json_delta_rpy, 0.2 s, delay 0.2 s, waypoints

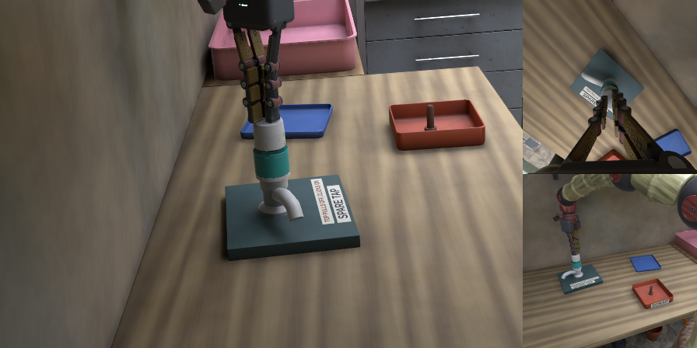R 691 464 179, 1 1 -100, 89 -45 0, 8. Camera 341 1535 559, 30 -87 -39, -95 -29 -9

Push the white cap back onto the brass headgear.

{"arm": {"position": {"x": -1.8, "y": -0.6, "z": -17.9}, "rotation": {"roll": 0.2, "pitch": 0.2, "yaw": -0.5}, "grip": 0.07}}
